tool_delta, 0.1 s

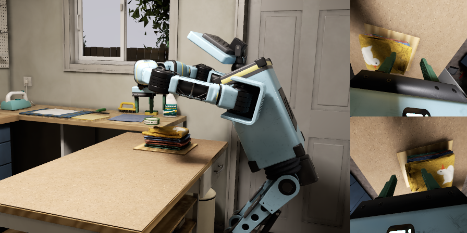R -91 252 1968, 2 100 -4, 95 -3 -31, 65. L -149 249 1799, 3 100 3, -95 2 31, 65. Base. Camera 1291, 0 15 99, 100 -3 0

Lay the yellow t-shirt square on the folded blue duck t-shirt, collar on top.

R514514494500501500507 L514486493500501500508 B500500500
